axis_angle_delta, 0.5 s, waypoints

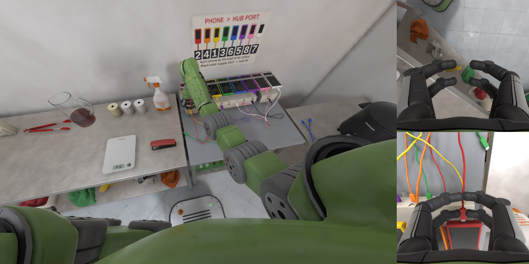R 661 -86 125, 0 0 -100, 0 100 0, 0, tips 18 -6 131, 18 6 131, -18 12 130, -18 -12 130. L 175 555 103, 0 0 -100, -71 71 0, 21, tips 18 18 131, 18 -18 130, -18 -19 130, -18 19 131. Base. Camera 101 -13 735, 52 -11 -85, -20 -98 0

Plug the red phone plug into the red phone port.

right position: 0.7 0.2 0.0; rotation: -0.45 0.65 0.61 0.5; thumb: 0.1 2.3 -2.2; index: 0.0 -3.4 -3.4; middle: 0.0 -3.3 -3.0; ring: 0.0 3.3 -3.0
left position: 0.0 0.0 0.0; gripper: 2.0; thumb: 0.0 -0.1 -0.1; index: 0.0 0.0 0.0; middle: 0.0 0.0 0.0; ring: 0.0 0.1 0.0
base: 0.0 0.0 0.0
